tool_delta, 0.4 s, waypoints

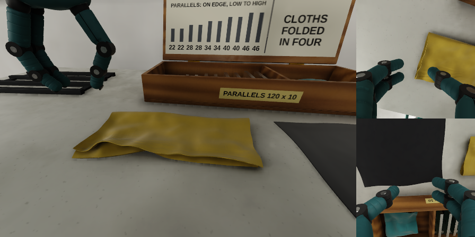R 280 4 189, -3 100 0, -99 -3 14, 50, tips 0 -34 145, 12 33 147, -12 33 146. L -153 60 223, -3 100 1, 100 3 8, 37, tips 0 28 146, 12 -26 147, -12 -26 146. Base. Head 8 30. Camera 154, 0 50 87, 100 0 0

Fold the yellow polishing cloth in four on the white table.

R498484496500500500501t500500500i500500500m500501500 L491530516499501525501t500499500i500500500m500500500 B500500500
